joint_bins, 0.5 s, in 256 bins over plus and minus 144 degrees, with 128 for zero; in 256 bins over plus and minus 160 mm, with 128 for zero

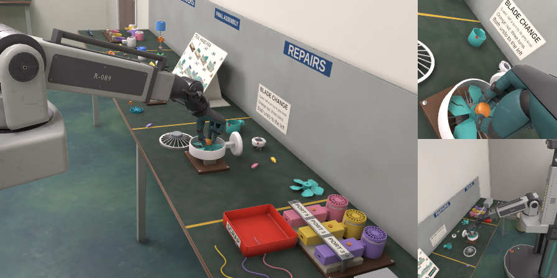R joints -7 71 56 -2 -34 1, 659 91 85, -1 -2 -100, 99 12 -1, 16, tips 15 32 122, 23 63 123, 6 63 123, -8 29 65, -17 31 56. Torso joints 698. Base. Camera -156 -884 712, 58 69 -44, 78 -62 7

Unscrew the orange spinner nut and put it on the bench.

135 130 178 159 105 62 4 127 128 128 128 128 128 128 128 128 128 128 128 128 128 128 128 128 128 128
